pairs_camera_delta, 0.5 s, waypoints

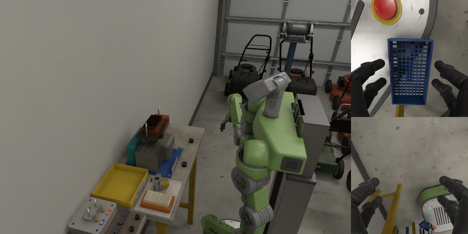R 392 102 1923, 0 86 51, 86 26 -43, 100, tips 18 -58 147, 18 58 147, -18 58 147, -18 -58 146. L 184 786 1595, 0 86 51, -96 14 -24, 83, tips 18 49 147, 18 -49 147, -18 -50 147, -18 49 147. Base. Camera 1771, 0 -86 -51

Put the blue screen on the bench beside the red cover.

R: position x=+0 y=+0 z=+0 grip=+1 thumb thumb_x=+0 thumb_y=+0 thumb_z=+0 index index_x=+0 index_y=+0 index_z=+0 middle middle_x=+0 middle_y=-1 middle_z=+0 ring ring_x=+0 ring_y=-1 ring_z=+0 | L: position x=+0 y=+0 z=+0 grip=-15 thumb thumb_x=+0 thumb_y=-6 thumb_z=+0 index index_x=+0 index_y=+9 index_z=+0 middle middle_x=+0 middle_y=+6 middle_z=+0 ring ring_x=+0 ring_y=-7 ring_z=+0 | base forward=+0 left=+0 turn_left=+0.0
